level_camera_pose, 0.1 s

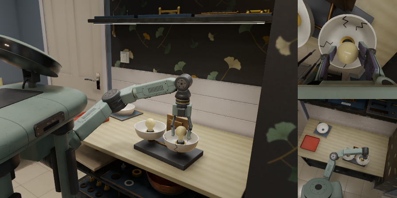R 157 466 1005, 0 100 0, 97 0 -25, 61. Base. Camera 1455, 0 29 96, 100 -1 0
R539617501500600500597500475061 B500500500

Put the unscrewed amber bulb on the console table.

R539617501500600500573500432061
